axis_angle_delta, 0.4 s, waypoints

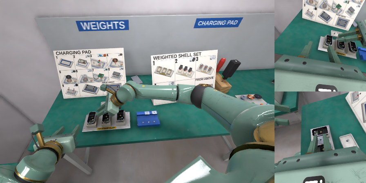R 533 -35 91, 30 71 -64, 92 -39 0, 19. L 478 96 126, 80 -30 -52, -35 -94 0, 52. Base. Head -29 44. Camera 139 -39 576, 63 -34 -70, -48 -88 0

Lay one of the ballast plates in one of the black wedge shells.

right position: 1.5 3.3 -0.7; rotation: 0.37 0.09 -0.92 0.9; gripper: 0.0
left position: 0.0 0.0 0.0
base: 0.0 0.0 0.0
head: 0.1 0.0
